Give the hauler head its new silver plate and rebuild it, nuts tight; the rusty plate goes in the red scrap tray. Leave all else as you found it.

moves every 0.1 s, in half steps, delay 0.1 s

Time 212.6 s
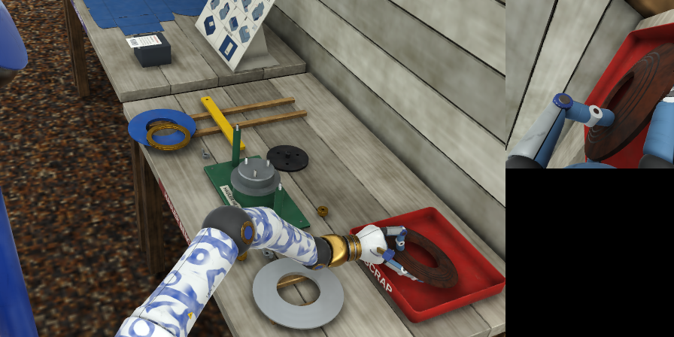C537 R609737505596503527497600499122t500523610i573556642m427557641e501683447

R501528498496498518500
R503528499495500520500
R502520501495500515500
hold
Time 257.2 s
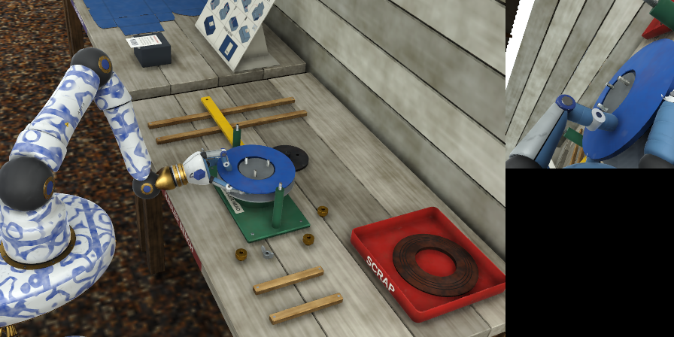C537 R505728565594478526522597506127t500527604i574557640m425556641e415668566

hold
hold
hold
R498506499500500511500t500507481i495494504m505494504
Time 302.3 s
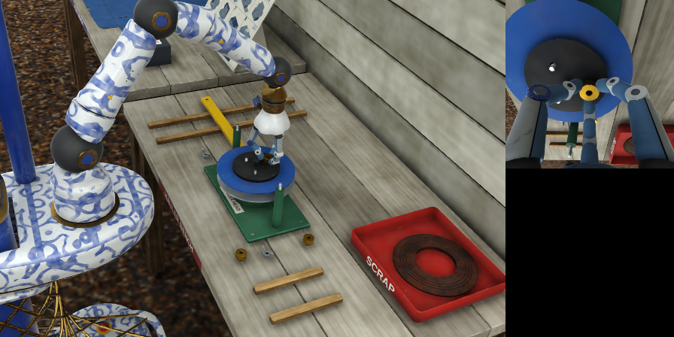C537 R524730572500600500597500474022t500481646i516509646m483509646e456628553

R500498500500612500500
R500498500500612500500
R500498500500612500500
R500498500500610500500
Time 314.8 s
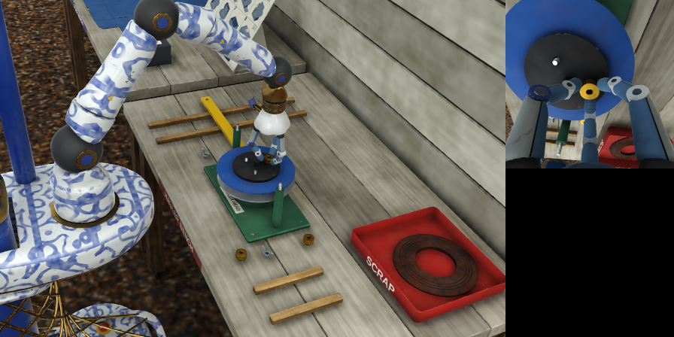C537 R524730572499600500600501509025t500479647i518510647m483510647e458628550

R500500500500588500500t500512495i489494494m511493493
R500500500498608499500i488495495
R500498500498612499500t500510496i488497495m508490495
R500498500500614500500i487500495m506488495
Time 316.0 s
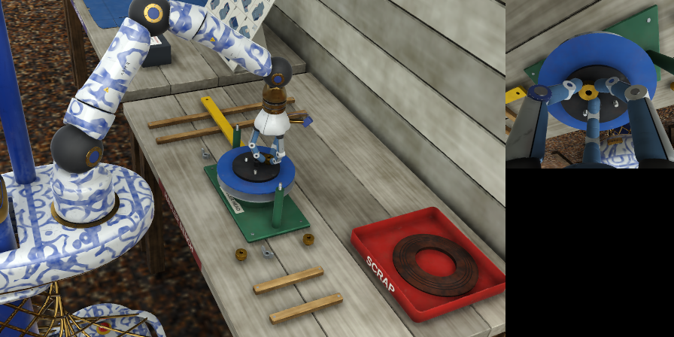C537 R525730571499600500442500418021t500480647i515507645m488515646e452633565

R498500504500606500500
R501500503500566500500
R501500503500526500500
Ri484498493m510481491
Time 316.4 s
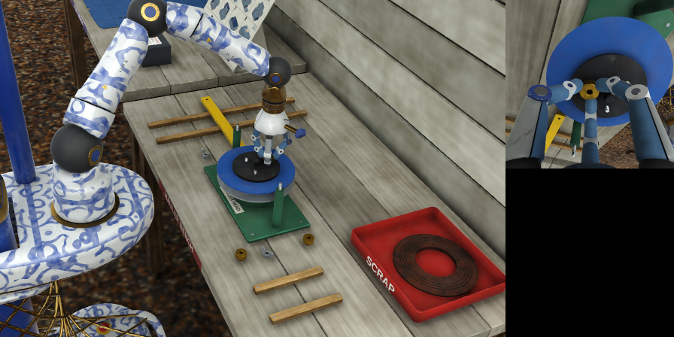C537 R524730572499600500406500465022t500481646i517508645m484511646e450637571

hold
R500500500
Ri483499493
hold
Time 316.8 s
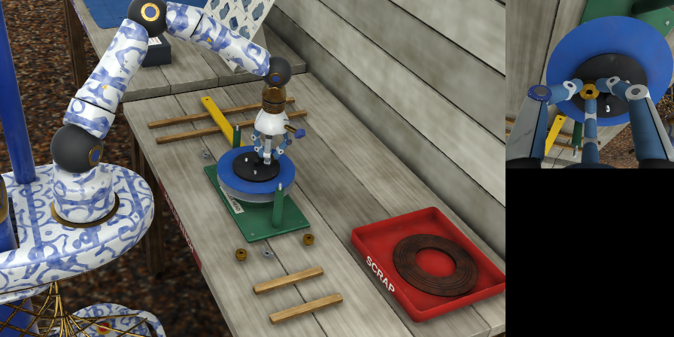C537 R524730572499600500406499466022t500481646i516508645m484511646e449637572

hold
hold
hold
R500500500500500500500t500509496i490498496m509490494
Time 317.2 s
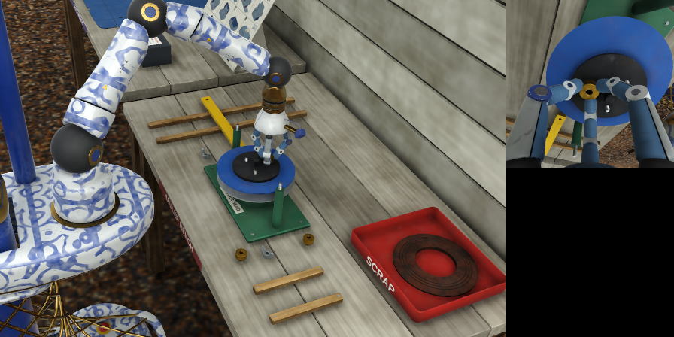C537 R524730572499600500406499465022t500481646i516509645m484511646e450637571

Rt500502499i498500499m502497499
R500500500500498500500t500499500i501500500m499500500
R501492498500492500500t500499500i501501500m499500500
R508462488500472500500t500498500i501501500m498500500
R516432474500446500500t500498500i502501500m498501500
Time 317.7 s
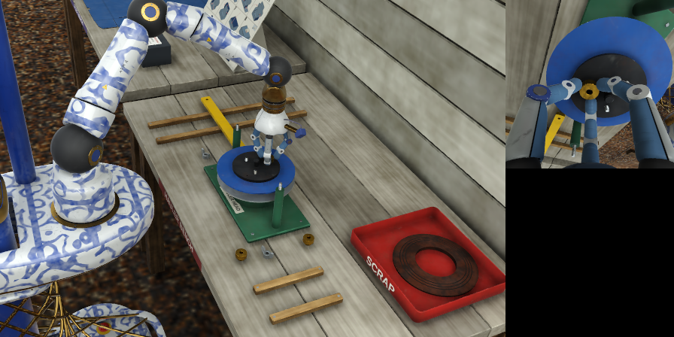C537 R524730572499600500407499462026t500479647i518509646m482512647e449636571

R529440449500418500500t500493500i506504500m494503500
R541468428500400500500i506504501m494503500
R548490416500392500500t500495500i505503501m495502500
R552498413500390500500
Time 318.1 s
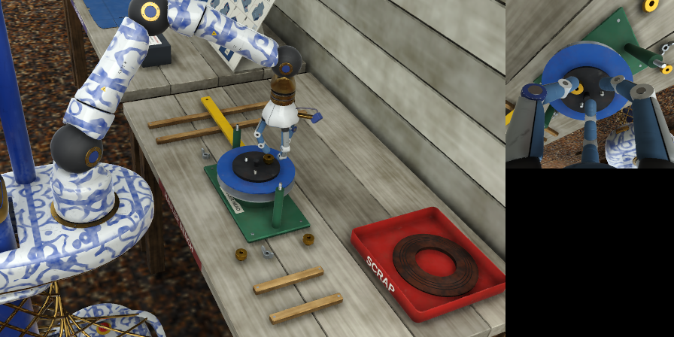C537 R530719562499600500440500420036t500473647i522512646m478514647e453631561

R550500413500390500500i502501500
R550500413500390500500i501501500
R549502414501392498500
R547508418501390498500
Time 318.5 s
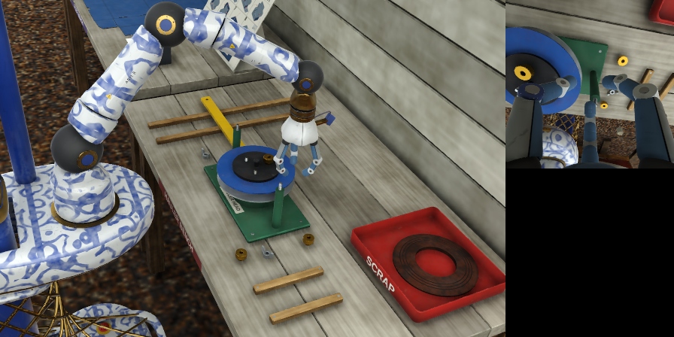C537 R542719541499600500526500403042t500471647i525514646m475515647e466633546

R543524427500390500500
R536544439500392500500
R522572460501400498500
R512592479501412498500e531530483
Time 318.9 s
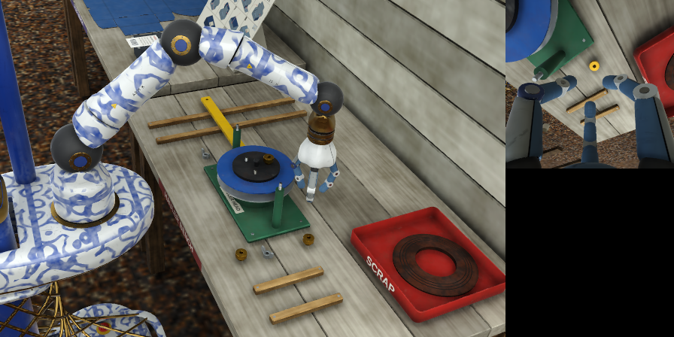C537 R550724528499600500582501443042t500471647i525514647m475515647e474637537

R504586495498434499500
R500566500498454499500
R498534499501476498500
hold
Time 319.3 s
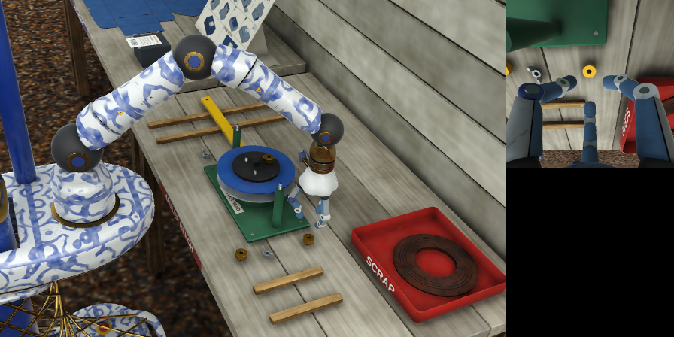C537 R551741526499600500599501490042t500471647i525514647m475515647e480642535

hold
R499498502500500500500
R500504500
R500530500
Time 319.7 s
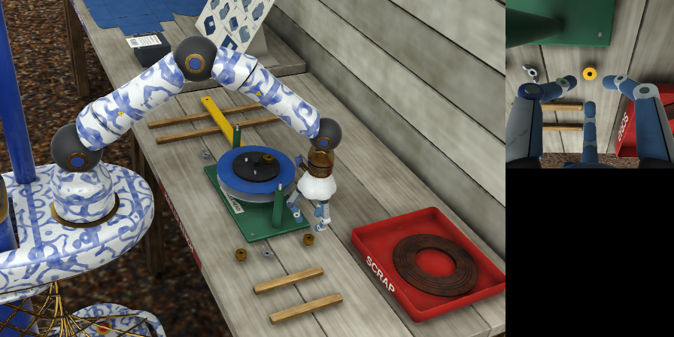C537 R551743526499600500600501494042t500471647i525514647m475515647e480643534

R500558500
R500560500
R500548500
R499536502
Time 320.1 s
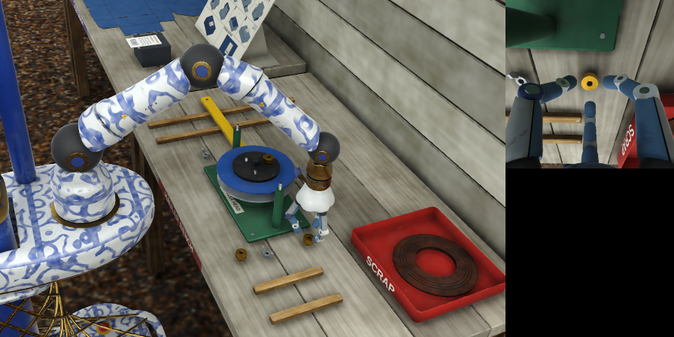C537 R551754526499600500600501494042t500471647i525514647m475515647e484648534

R500528500
R500516500
hold
hold
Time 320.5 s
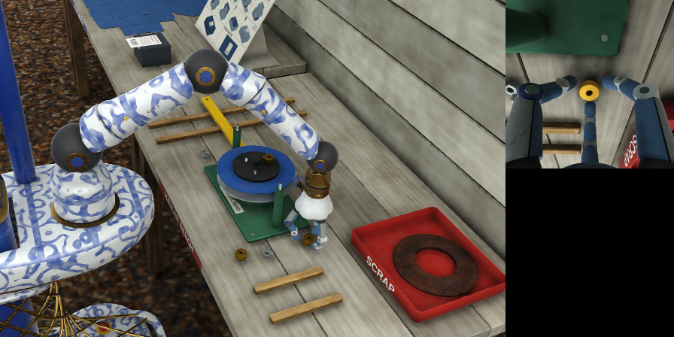C537 R551758526499600500600501494042t500471647i525514647m475515647e485650535

hold
Rt500503500i498499500m503498500
Rt500505500i496498500m504497500
Rt500505500i496498500m505497500
Rt500505500i496498500m505497500
Rt500505500i496497500m505497500
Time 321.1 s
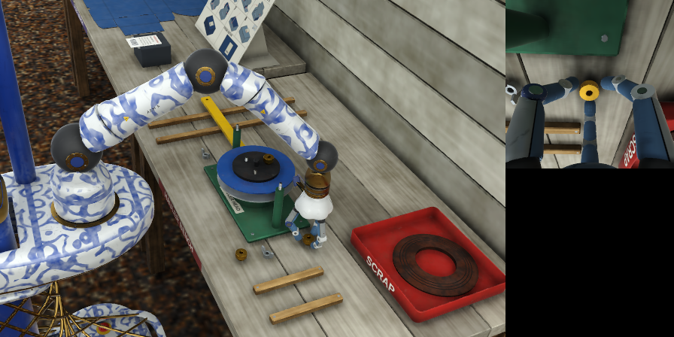C537 R551758526499600500600501494034t500475647i522513647m479513647e485650535

Rt500505500i496497500m505497500
Rt500505500i496497500m502498500
Rt500500499i496498500m500499499
Rt500504498i496498498m506496497
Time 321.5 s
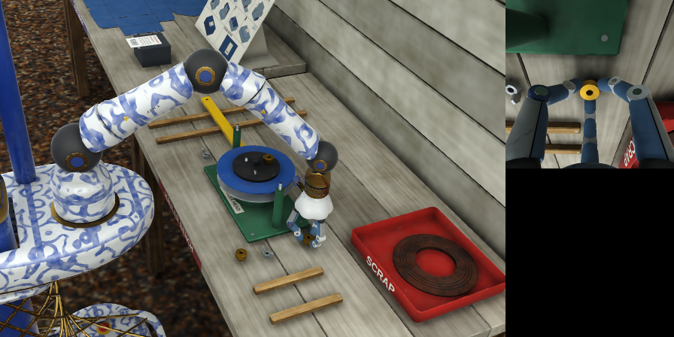C537 R551758526499600500600501494025t500480647i518510647m482511648e485650535

Rt500509496i491495495m512493494
Rt500511496i489494494m514492494
hold
hold
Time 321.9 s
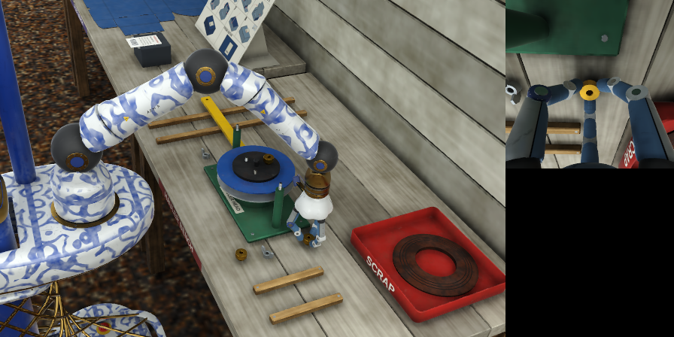C537 R551758526499600500600501494023t500481647i517510646m483510647e485650535

R500452500500498500500
R500404500500492500500
R498380499500472500500i488493494m513492493
R497380501500448500500t500511495i487492493m515491492
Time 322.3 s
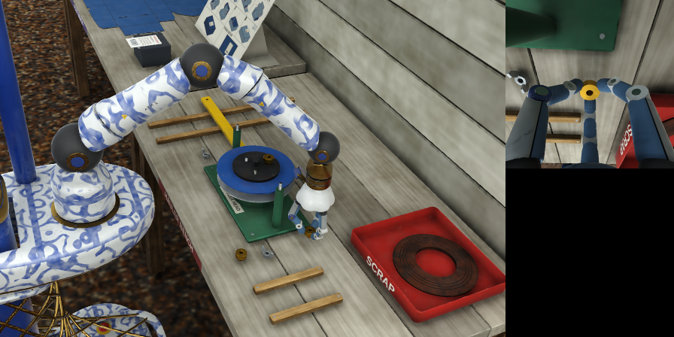C537 R551748526500600500600500496023t500481647i517510646m484510647e482645534

R496388505500424500500t500513494i485491492m516490491
R488402512499406502500m517489491
R476430524499396502500
R465456535500392500500
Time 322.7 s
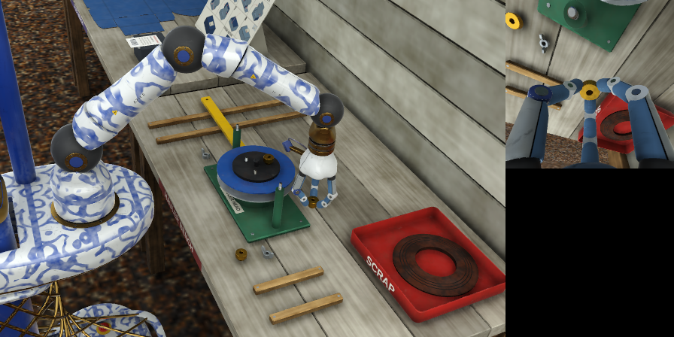C537 R550725527500600500589500546022t500481646i517509646m484510647e474635530

R456476544500392500500
R450486548499392502500
R449494552499392502500
R446498553500392500500
